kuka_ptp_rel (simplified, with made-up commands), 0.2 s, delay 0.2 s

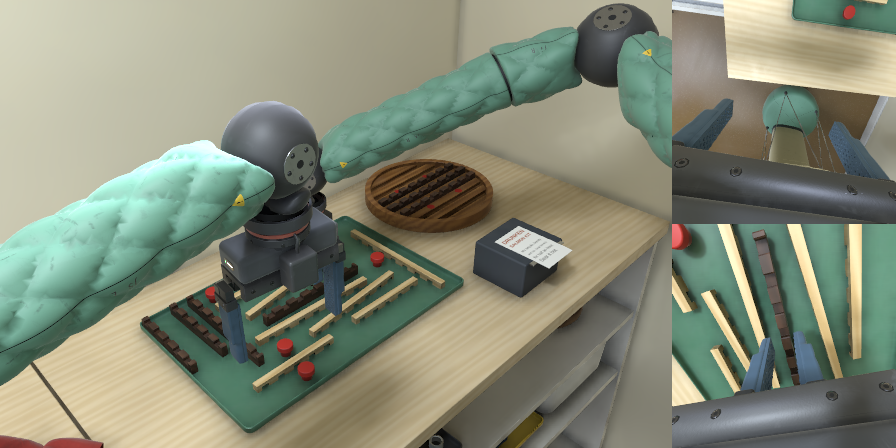R joints 111 24 -122 92 -71 67 -37, 835 -54 63, 0 0 -100, 100 10 0, 23. L joints 113 55 -86 134 -65 97 -99, 507 183 297, 0 0 -100, 0 -100 0, 110. Torso joints 609. Camera 32 442 769, 69 -48 -54, -59 -81 -4

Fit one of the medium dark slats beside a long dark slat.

R: PTP_REL {A1 -0.81, A2 -0.05, A3 -0.22, A4 -0.09, A5 -0.70, A6 -0.62, A7 0.19}
